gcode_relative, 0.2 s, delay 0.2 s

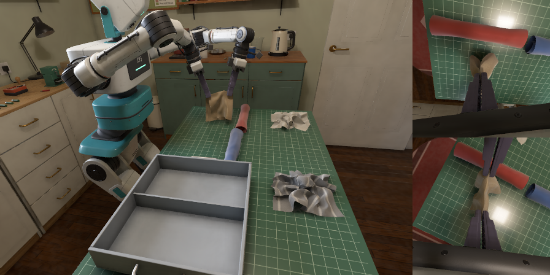R 406 120 146, 30 8 -95, 26 -97 0, 4. L 507 143 146, -25 -6 -97, 23 -97 0, 3. Base. Camera 589 -904 508, -17 85 -50, 98 17 -5

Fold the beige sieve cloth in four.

T1 G91 G1 X7.7 Y4.7 Z1.8 A0.0 B0.0 C7.7 S4.8
T2 G91 G1 X0.6 Y17.1 Z1.8 A0.0 B-0.1 C7.8 S3.9
